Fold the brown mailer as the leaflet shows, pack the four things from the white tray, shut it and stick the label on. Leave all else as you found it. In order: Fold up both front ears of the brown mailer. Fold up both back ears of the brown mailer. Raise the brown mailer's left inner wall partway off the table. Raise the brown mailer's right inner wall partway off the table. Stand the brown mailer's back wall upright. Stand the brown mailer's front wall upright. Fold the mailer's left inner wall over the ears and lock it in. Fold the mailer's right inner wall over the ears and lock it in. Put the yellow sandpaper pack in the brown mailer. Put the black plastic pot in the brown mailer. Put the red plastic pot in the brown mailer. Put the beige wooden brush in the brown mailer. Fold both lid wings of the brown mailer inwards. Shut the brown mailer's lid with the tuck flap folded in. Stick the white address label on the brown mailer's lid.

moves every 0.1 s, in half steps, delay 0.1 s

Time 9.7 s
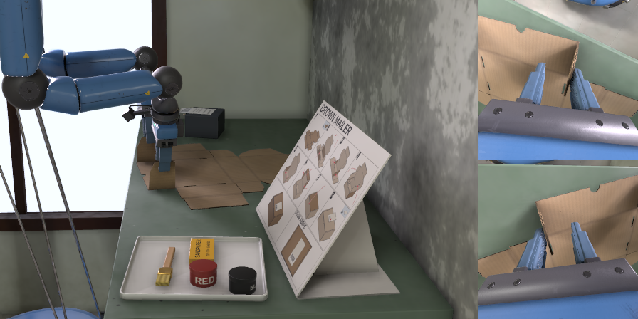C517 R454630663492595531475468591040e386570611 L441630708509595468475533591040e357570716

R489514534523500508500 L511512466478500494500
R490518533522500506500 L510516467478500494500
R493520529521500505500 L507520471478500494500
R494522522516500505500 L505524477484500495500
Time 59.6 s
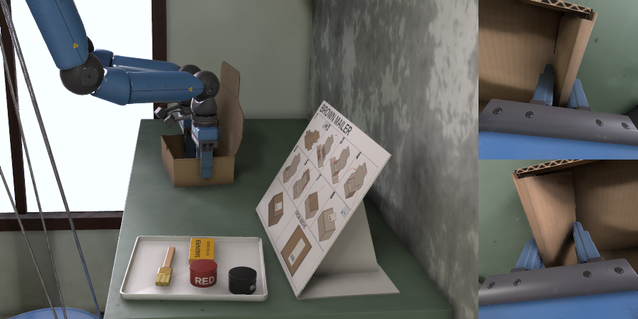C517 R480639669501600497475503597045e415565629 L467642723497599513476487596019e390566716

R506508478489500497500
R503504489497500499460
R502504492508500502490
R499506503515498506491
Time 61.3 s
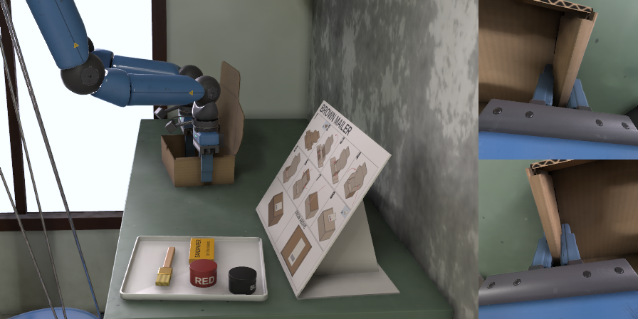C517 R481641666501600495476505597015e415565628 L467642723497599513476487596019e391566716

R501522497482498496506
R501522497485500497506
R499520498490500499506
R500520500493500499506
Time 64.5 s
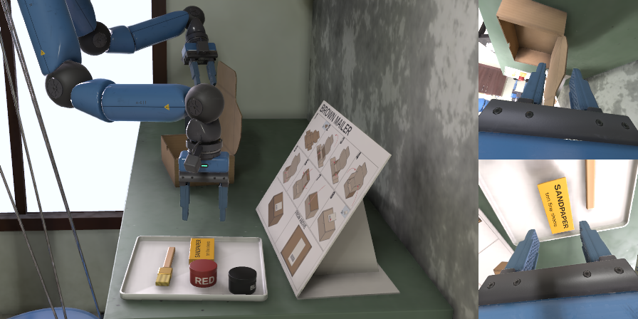C517 R485629563500600501400500499063e414566598 L482593744516574435596504527038e405555742

R497504495
hold
hold
hold
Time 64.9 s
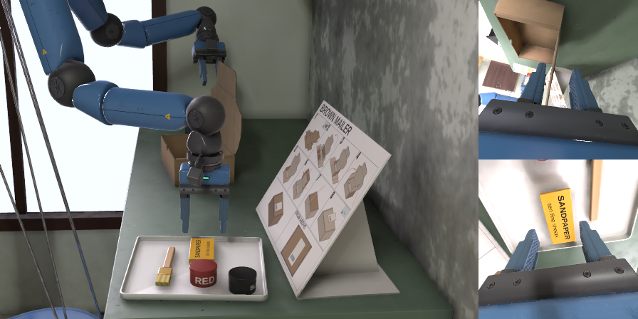C517 R485631561500600500400500498063e414566598 L483592744514573433597505525038e406555742

L503502501
R501498502
R498498501
L500500500
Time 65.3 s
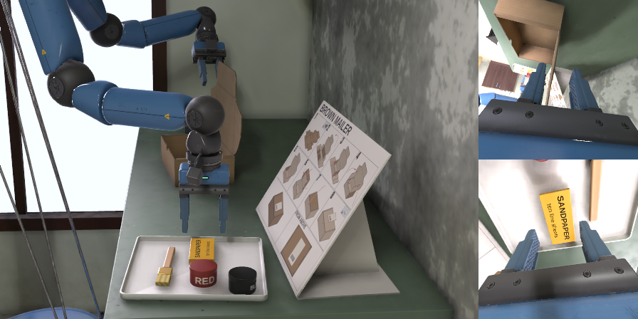C517 R485630562500600500400500498063e414566598 L483593744514573433597505525038e406555742

hold
hold
R499522498
R499546498
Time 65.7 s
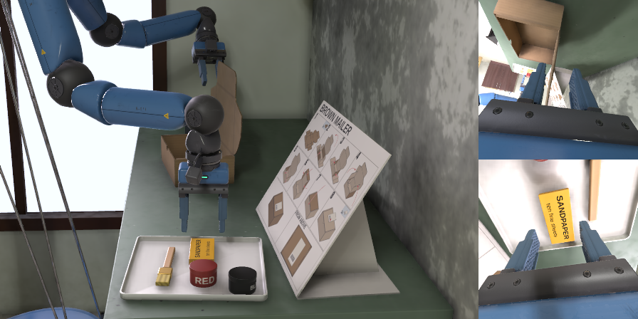C517 R484631561500600500400500498063e414566598 L483593744514573433597505525038e406555742

R498556496
R498550496
R499530498
hold
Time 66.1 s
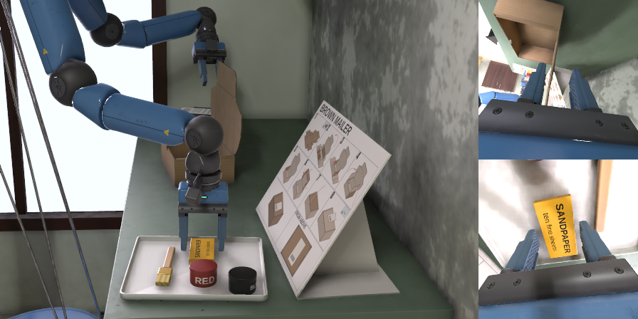C517 R484642561499600500400499498063e416565597 L483593744514573433597505525038e406555742

hold
R498498501500500500497
R498500501500500500496
R500500500
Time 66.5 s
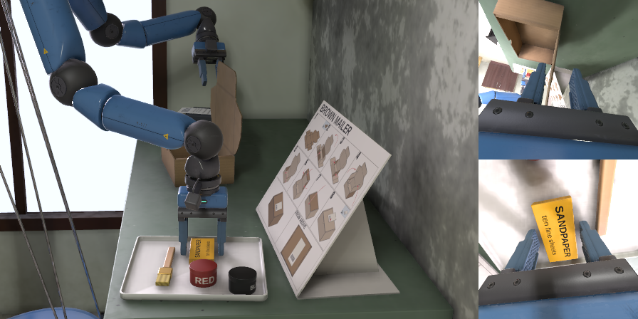C517 R484643561500600500400500498063e415565597 L483593744514573433597505525038e406555742

hold
hold
R500500500500500500497
hold
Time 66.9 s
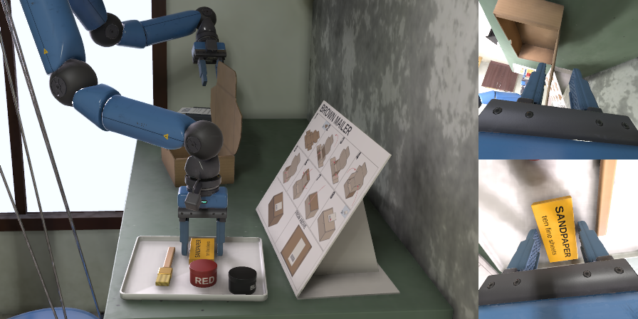C517 R484643561500600500400500498056e415565597 L483593744514573433597505525038e406555742

R500498500500500500497
hold
R500500500500500500497
hold
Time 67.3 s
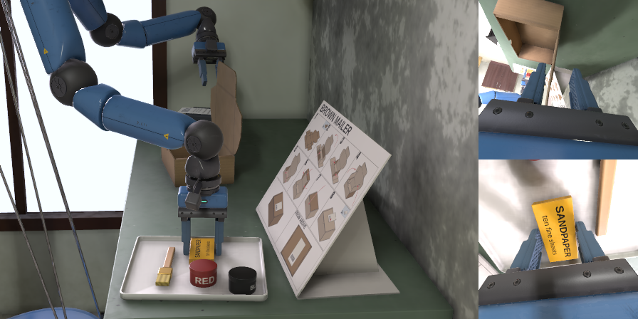C517 R484643561500600500400500498050e415565597 L483593744514573433597505525038e406555742

R500500500500500500497
hold
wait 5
R497498499
hold
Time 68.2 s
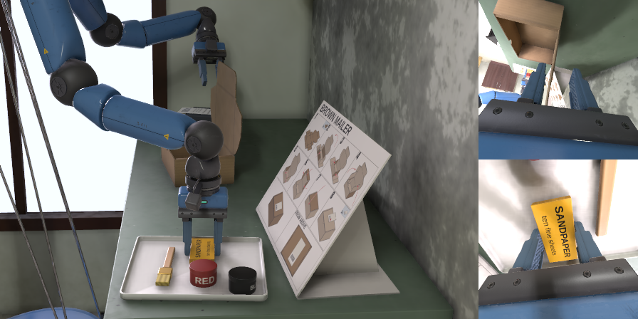C517 R484643561500600500400500498048e415565597 L483593744514573433597505525038e406555742

hold
hold
R500448500
R500398504
R498394530500508500500
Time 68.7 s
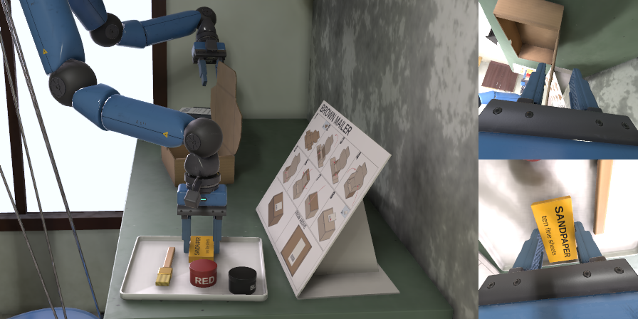C517 R484635561500600500400500498048e413566598 L483593744514573433597505525038e406555742

R493416563500516500500
R491452592500524500500
R491484612501530502500
R488496620501530502500
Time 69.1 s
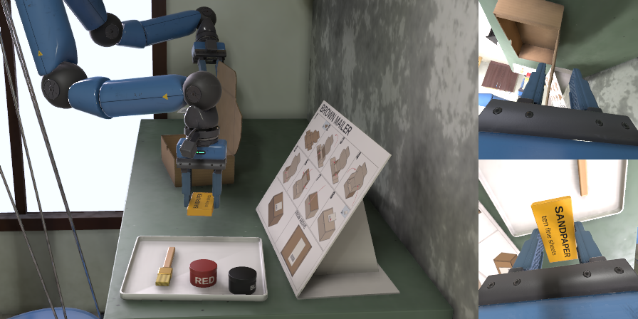C517 R483620576500600499401500512048e407568605 L483593744514573433597505525038e406555742

R489498622500530500500
R489498622502532499500
R488498620502532499500
R488498620503532501500
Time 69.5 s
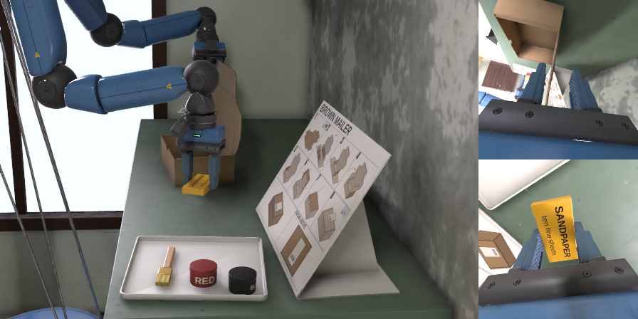C517 R481620603500600499406501535048e401569611 L483593744514573433597505525038e406555742

R489498622503532501500
R489498622500532500500
R489498622500532500500
R492498623503532501500
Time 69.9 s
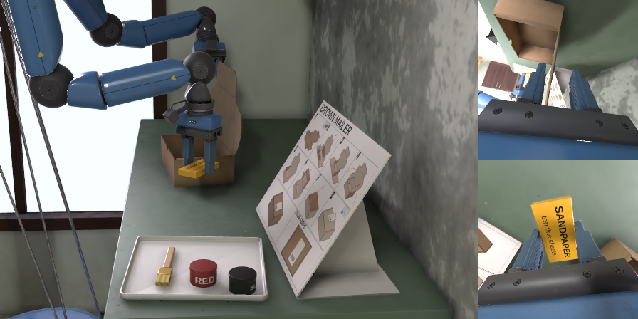C517 R479619629500600499417501556048e401569615 L483593744514573433597505525038e406555742

R492498623503532501500
R489498622502530499500
R489498622502530499500
R489498622503532501500
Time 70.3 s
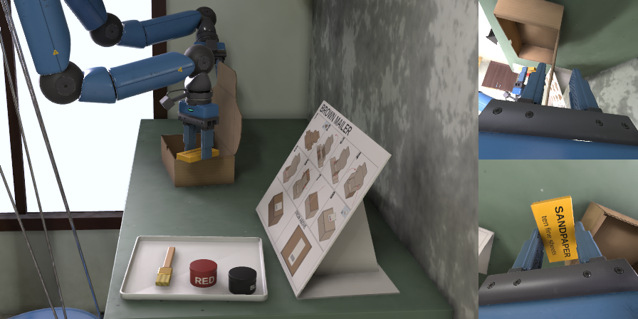C517 R477619656500600499433501574048e406568621 L483593744514573433597505525038e406555742

R489498622501532502500
R489498622500532500500
R492498623502532499500
R491498621502532499500
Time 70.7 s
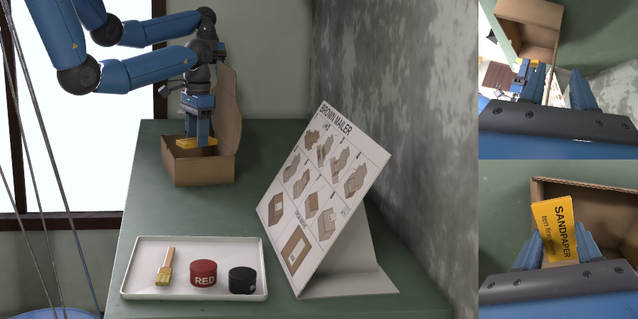C517 R475619682500600499452501588048e414564634 L483593744514573433597505525038e406555742

R489502618502530499500
R491532601503526501500
R494566576503520501500
R497590540
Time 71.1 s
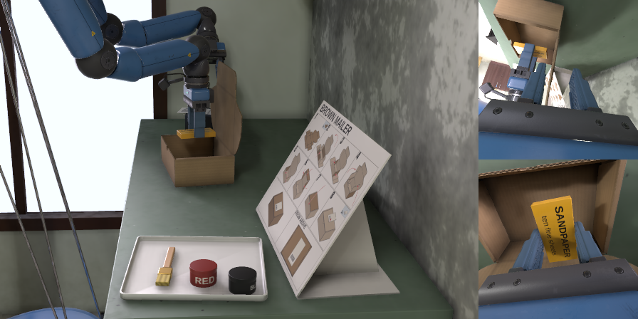C517 R473624706500600500472500596048e420556648 L483593744514573433597505525038e406555742

R498596513
R500572500
R499540498500500500511
R499518498
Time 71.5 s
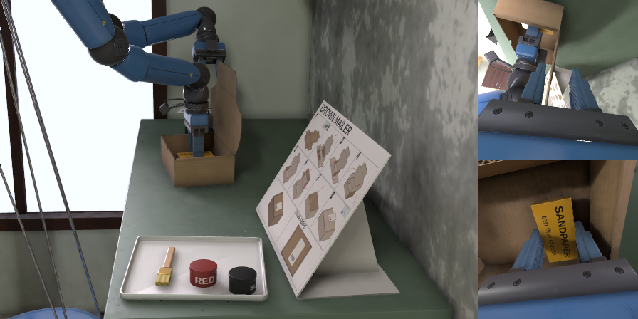C517 R473641709500600500474500597048e425551654 L483593744514573433597505525038e406555742

hold
hold
hold
hold
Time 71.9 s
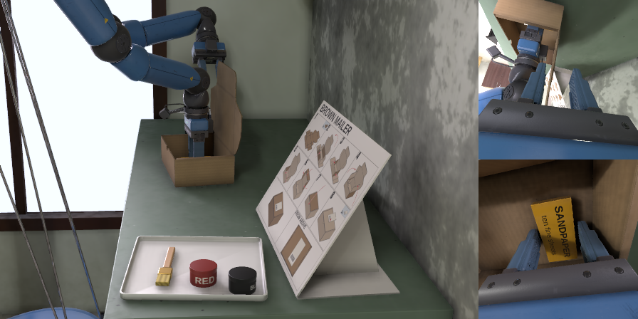C517 R473643709500600500474500597059e425551654 L483593744514573433597505525038e406555742

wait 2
R501454502
R500408500
R503396480502504499500
R507406451499508498500
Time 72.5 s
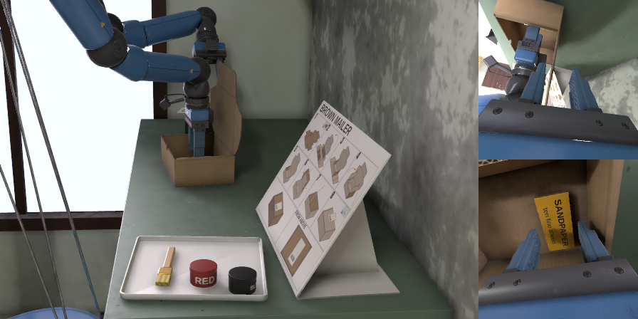C517 R473630709500600500474500597059e420556648 L483593744514573433597505525038e406555742

R514434417499514498500
R519474389499518498500
R522498374496520497500
R523504371496522497505
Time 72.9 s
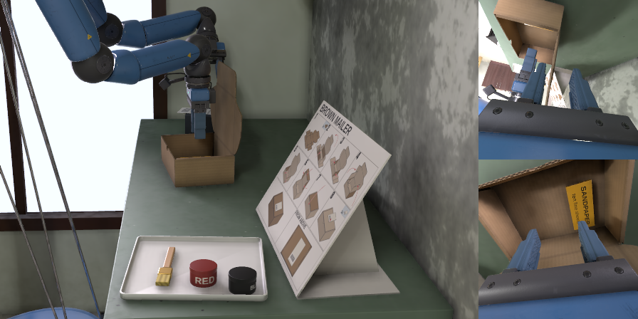C517 R476619689502600500485500599059e414564634 L483593744514573433597505525038e406555742

R521504372498522496500
R521504372498520496500
R521504372498520496500
R521504372498522496500
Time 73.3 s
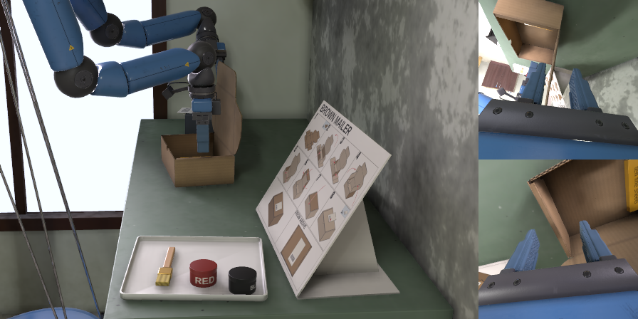C517 R481620661504600499501501600064e408568622 L483593744514573433597505525038e406555742

R521502372497522495500
R524502373497520495500
R524500373498520496500
R521500372498522496500
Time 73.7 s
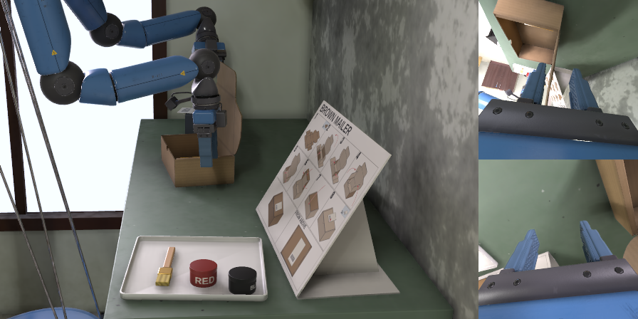C517 R486620633507600497517501598064e404569615 L483593744514573433597505525038e406555742

R521500372498522496500
R523500371496522497500
R524500373495522496500
R524500373497520495500
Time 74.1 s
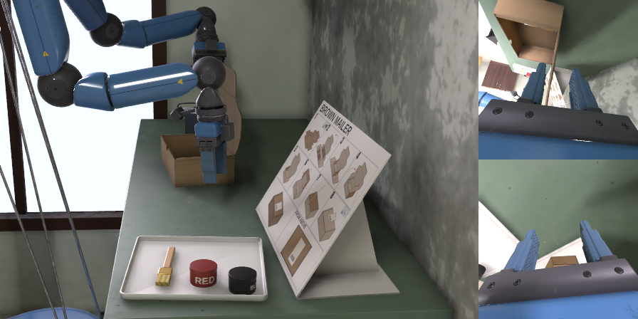C517 R490621605508600495533502594064e406568610 L483593744514573433597505525038e406555742

R523498371498520496500
R523498371498522496500
R523500371498522496500
R523500371497520495500
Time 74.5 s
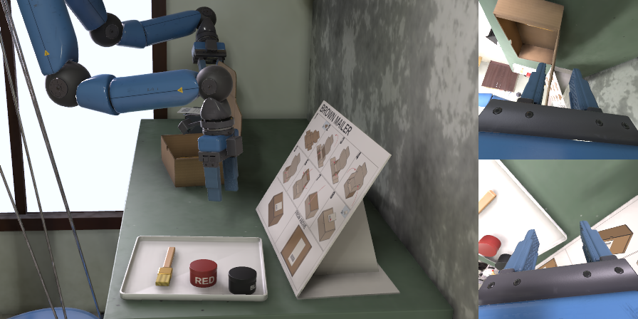C517 R494620581510599494546501589064e412567605 L483593744514573433597505525038e406555742

R523498371495520496500
R523498371496522497500
R524498373498522496500
R524500373498520496500
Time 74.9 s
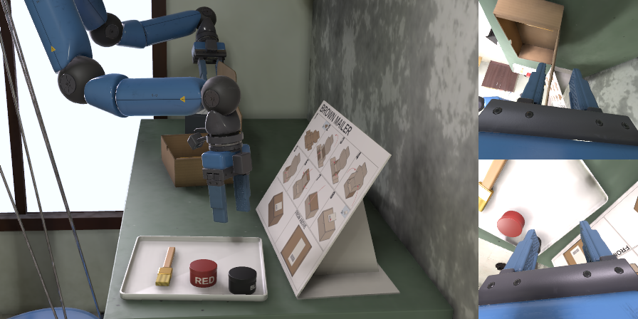C517 R500621549511599490561501579064e424560591 L483593744514573433597505525038e406555742

R519520389498518496500
R516554416498514496500
R509558450499508498500
R505528479
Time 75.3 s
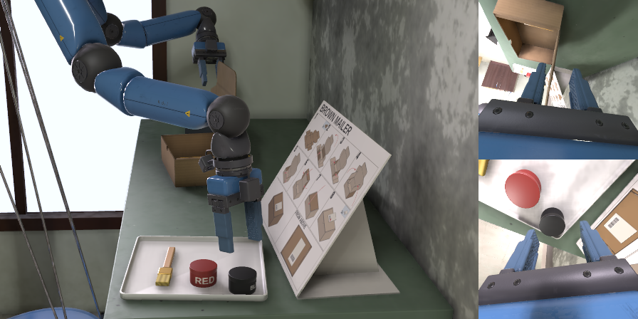C517 R503628528512599488571500571064e434551579 L483593744514573433597505525038e406555742

hold
hold
hold
hold
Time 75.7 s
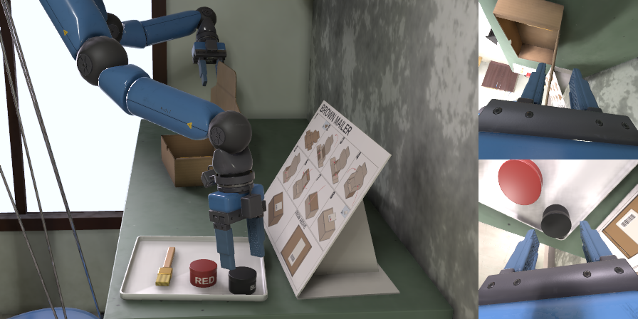C517 R504630526512599488571500571064e434550578 L483593744514573433597505525038e406555742

R499518498
R498536496
R499540494
R499536494
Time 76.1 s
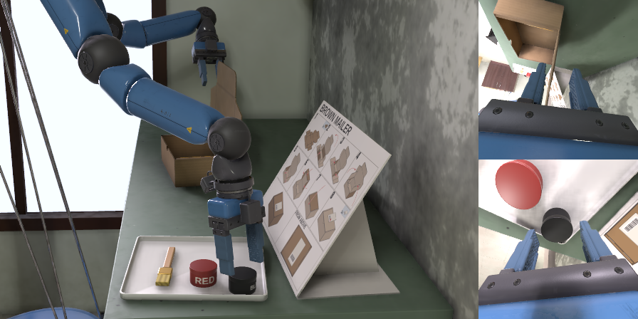C517 R503635526512599488571500571064e437548576 L483593744514573433597505525038e406555742

R498522496
hold
hold
R500498500500500500497
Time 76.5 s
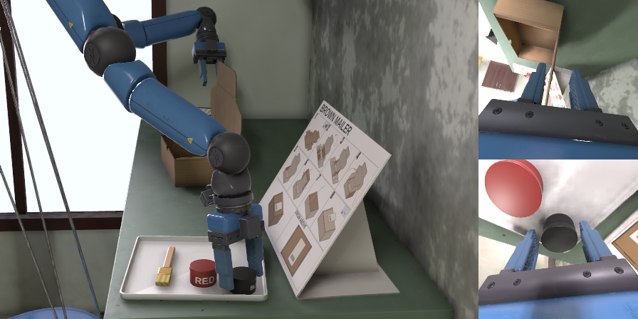C517 R503639525512599488571500571064e439545575 L483593744514573433597505525038e406555742

hold
R500500500
hold
hold
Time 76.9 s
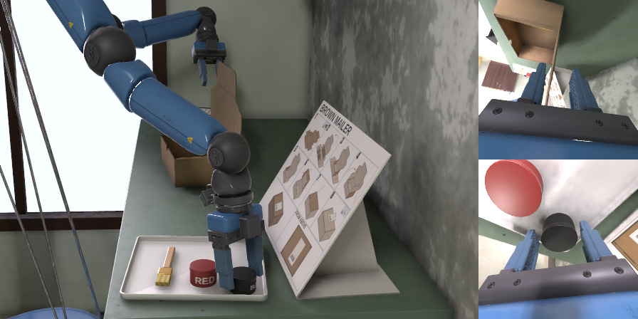C517 R503639525512599488571500571061e439545575 L483593744514573433597505525038e406555742

R500498500499500498497
hold
R500500500500500500497
R500500500
